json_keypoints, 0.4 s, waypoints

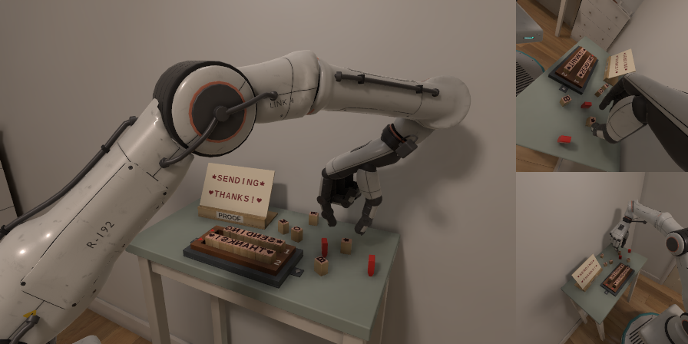R 661 -19 894, 0 1 -100, -26 96 1, 22, tips 21 36 176, 22 97 178, 9 62 105, -14 57 94, -30 56 85. Base. Camera 115 -397 1238, 60 73 -33, 77 -64 -3
{"arm": {"points": [660.8, -20.1, 1014.1, 667.0, -39.6, 893.9, 655.8, 1.2, 894.2], "thumb": [21.0, 35.9, 176.4], "index": [21.5, 97.2, 178.2], "middle": [9.2, 61.8, 105.4], "ring": [-13.7, 57.0, 94.1], "little": [-30.3, 55.7, 84.9]}, "base": [0.0, 0.0, 0.000]}

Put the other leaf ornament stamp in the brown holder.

{"arm": {"points": [665.6, -22.4, 997.0, 671.9, -43.8, 877.3, 659.4, -4.0, 876.8], "thumb": [21.1, 35.8, 176.4], "index": [21.3, 96.6, 178.1], "middle": [9.1, 62.1, 105.6], "ring": [-13.7, 57.0, 94.2], "little": [-29.8, 55.2, 84.3]}, "base": [0.3, -0.3, 0.000]}
